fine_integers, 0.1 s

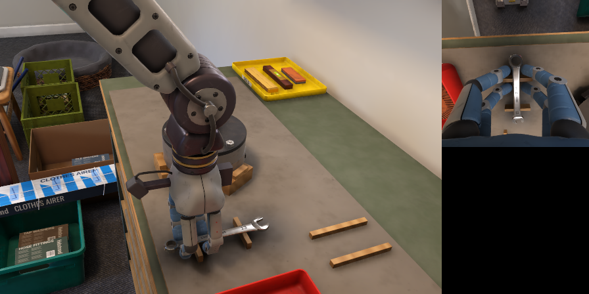R 740 13 32, 0 0 -100, 2 100 0, 17, tips 18 -15 146, 18 18 146, -18 18 146, -18 -14 146. Base. Camera 617 -377 483, 31 77 -56, 94 -35 4
74015,1298,3178,-277,-31381,-53,1710,1799,-1536,14583,1842,1773,14614,-1842,1766,14598,-1842,-1426,14639,0,0,0

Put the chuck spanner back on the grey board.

74012,1299,3180,-274,-31381,-53,2873,1799,-2171,14624,1842,2384,14591,-1842,2363,14634,-1842,-2216,14671,-2,0,0
